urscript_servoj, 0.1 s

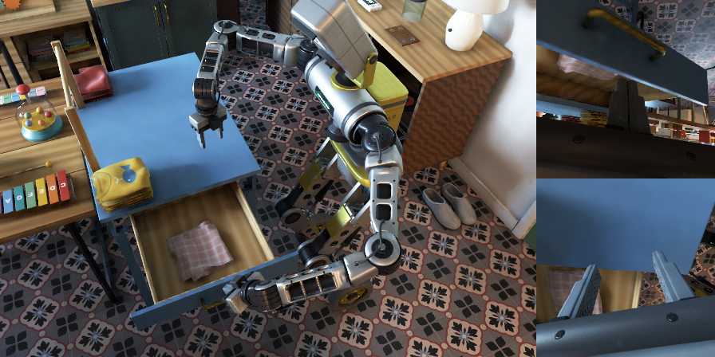R joints 93 44 -92 107 -87 90 134, 424 -166 910, 0 0 -100, -94 -34 0, 60. L joints 60 63 -76 75 123 -50 -73, 529 314 799, 34 -61 -72, 89 45 4, 0. Torso joints 352. Base. Camera 643 890 1949, -24 -60 -76, -93 37 0
servoj([1.6305, 0.7688, -1.6044, 1.8730, -1.5224, 1.5638, 2.3320]) # right
rq_move(115) # right
servoj([1.0466, 1.0942, -1.3315, 1.3077, 2.1476, -0.8792, -1.2827]) # left
rq_move(255) # left
set_torso([0.352])
set_base([0.000, 0.000, 0.0000])

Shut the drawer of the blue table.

servoj([1.6312, 0.8470, -1.6017, 1.8938, -1.5243, 1.5752, 2.2585]) # right
servoj([0.9636, 1.0325, -1.2822, 1.1980, 2.2444, -0.8694, -1.4019]) # left
set_base([0.000, 0.000, -0.0001])
